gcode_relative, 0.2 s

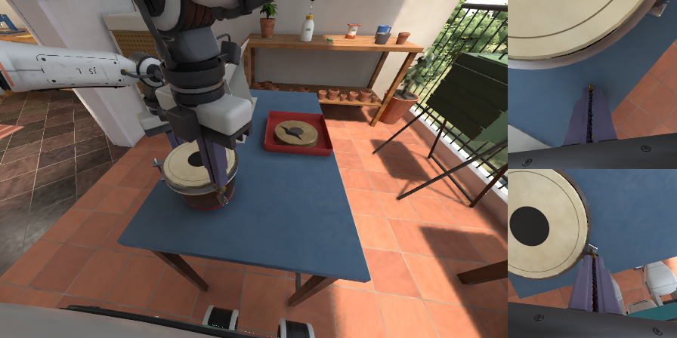R 355 110 151, 0 0 -100, -42 -91 0, 3. L 529 302 29, 0 1 -100, -70 71 0, 3. Base. Head 8 46. Camera 150 11 405, 69 10 -72, 14 -99 0

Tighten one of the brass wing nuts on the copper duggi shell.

T1 G91 G1 X0.0 Y0.0 Z0.0 A0.0 B0.0 C0.0 S43.1
T2 G91 G1 X-0.2 Y-0.2 Z18.6 A0.0 B0.0 C0.0 S0.0
